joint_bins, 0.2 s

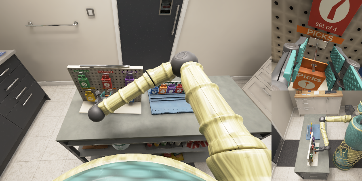R joints 91 1 61 110 22 96 -57, 680 214 162, 91 0 -42, 0 -100 0, 43. Torso joints 767. Base. Camera 130 2 796, 69 2 -73, 3 -100 0

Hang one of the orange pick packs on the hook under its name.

129 127 125 123 123 126 129 93 128 128 128 128
